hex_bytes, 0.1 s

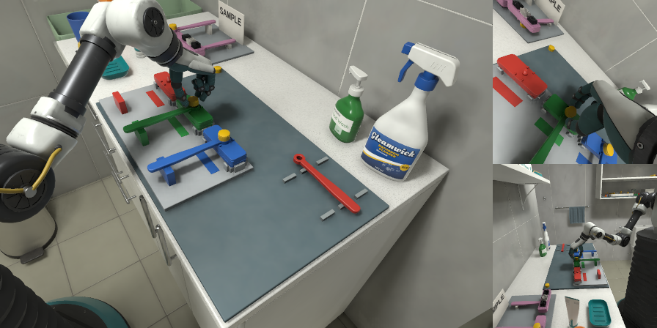R -106 398 598, 0 100 -1, 69 1 72, 28, tips 15 26 124, 23 68 125, 6 68 126, -10 40 66, -21 39 60. Base. Camera 485, 3 71 70, 100 -4 0

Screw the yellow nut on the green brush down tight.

8017FB8067FE7F758AB72800800800800800800800800800800800800800800800800800800
